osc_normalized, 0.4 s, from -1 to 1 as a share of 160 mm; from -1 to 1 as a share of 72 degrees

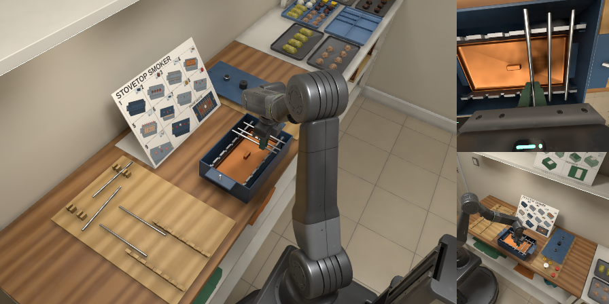R 404 -359 88, -1 0 -100, -3 -100 0, 7. Base. Camera 95 477 1036, 31 -58 -75, -84 -54 7

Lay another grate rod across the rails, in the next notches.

[-0.005, 0.005, -0.113, -0.003, -0.002, 0.000, 0.61, 0.000, 0.000, 0.000]
